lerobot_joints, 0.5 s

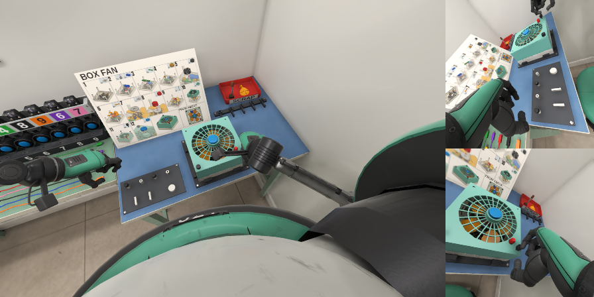R joints -11 38 -33 135 -9 -83 61, 320 -161 921, 1 0 -100, 97 -24 1, 13, tips 17 27 107, 17 67 108, 7 43 74, -10 41 64, -22 39 57. L joints 88 83 -124 114 102 -24 -42, 358 275 918, 0 -1 -100, -57 82 -1, 15, tips 17 -26 106, 17 -69 108, 7 -43 75, -10 -40 66, -21 -39 60. Torso joints 391. Base. Head -15 59. Camera 71 -17 1434, 49 -13 -86, -26 -97 0
{"right_j1.pos": -11.2, "right_j2.pos": 37.6, "right_j3.pos": -32.5, "right_j4.pos": 135.3, "right_j5.pos": -9.4, "right_j6.pos": -83.2, "right_j7.pos": 60.8, "right_grip.pos": 14, "right_thumb_x.pos": 17.5, "right_thumb_y.pos": 26.9, "right_thumb_z.pos": 106.7, "right_index_x.pos": 17.1, "right_index_y.pos": 67.2, "right_index_z.pos": 108.2, "right_middle_x.pos": 6.6, "right_middle_y.pos": 43.3, "right_middle_z.pos": 73.9, "right_ring_x.pos": -9.9, "right_ring_y.pos": 41.0, "right_ring_z.pos": 63.8, "right_little_x.pos": -21.9, "right_little_y.pos": 39.4, "right_little_z.pos": 57.5, "left_j1.pos": 87.9, "left_j2.pos": 82.7, "left_j3.pos": -123.5, "left_j4.pos": 113.7, "left_j5.pos": 102.4, "left_j6.pos": -24.2, "left_j7.pos": -42.0, "left_grip.pos": 16, "left_thumb_x.pos": 17.0, "left_thumb_y.pos": -25.7, "left_thumb_z.pos": 106.1, "left_index_x.pos": 17.0, "left_index_y.pos": -68.5, "left_index_z.pos": 107.9, "left_middle_x.pos": 6.5, "left_middle_y.pos": -43.4, "left_middle_z.pos": 74.7, "left_ring_x.pos": -9.8, "left_ring_y.pos": -40.4, "left_ring_z.pos": 66.2, "left_little_x.pos": -20.9, "left_little_y.pos": -39.3, "left_little_z.pos": 59.5, "t1.pos": 391.5, "forward.pos": 0.0, "left.pos": 0.0, "turn_left.pos": 0.0, "pan.pos": -15.0, "tilt.pos": 58.7}

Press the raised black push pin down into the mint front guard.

{"right_j1.pos": -12.0, "right_j2.pos": 37.2, "right_j3.pos": -33.2, "right_j4.pos": 131.7, "right_j5.pos": -10.7, "right_j6.pos": -79.4, "right_j7.pos": 61.9, "right_grip.pos": 14, "right_thumb_x.pos": 17.4, "right_thumb_y.pos": 27.0, "right_thumb_z.pos": 106.7, "right_index_x.pos": 17.1, "right_index_y.pos": 66.3, "right_index_z.pos": 108.2, "right_middle_x.pos": 6.6, "right_middle_y.pos": 43.2, "right_middle_z.pos": 74.0, "right_ring_x.pos": -9.9, "right_ring_y.pos": 40.0, "right_ring_z.pos": 66.0, "right_little_x.pos": -20.9, "right_little_y.pos": 39.4, "right_little_z.pos": 59.1, "left_j1.pos": 87.9, "left_j2.pos": 82.4, "left_j3.pos": -123.5, "left_j4.pos": 113.5, "left_j5.pos": 102.4, "left_j6.pos": -24.3, "left_j7.pos": -41.8, "left_grip.pos": 16, "left_thumb_x.pos": 17.0, "left_thumb_y.pos": -25.3, "left_thumb_z.pos": 106.1, "left_index_x.pos": 17.3, "left_index_y.pos": -68.9, "left_index_z.pos": 107.9, "left_middle_x.pos": 6.5, "left_middle_y.pos": -44.2, "left_middle_z.pos": 74.3, "left_ring_x.pos": -9.8, "left_ring_y.pos": -40.6, "left_ring_z.pos": 66.1, "left_little_x.pos": -20.7, "left_little_y.pos": -39.3, "left_little_z.pos": 59.6, "t1.pos": 391.3, "forward.pos": -0.1, "left.pos": 0.1, "turn_left.pos": 0.0, "pan.pos": -14.9, "tilt.pos": 58.7}
